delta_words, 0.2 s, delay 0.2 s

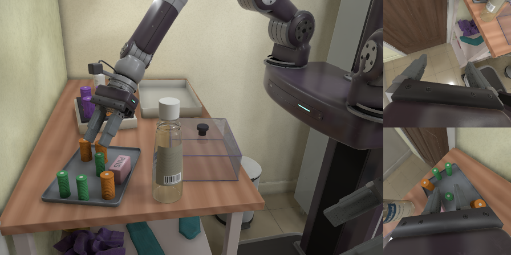R -197 340 629, -31 72 -62, -89 0 46, 33. L 223 309 322, -68 73 10, 26 11 96, 94. Camera 440, 2 43 90, 100 -5 0

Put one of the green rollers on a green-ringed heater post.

R down 5 tipaway 0 L right 0 tipaway 0
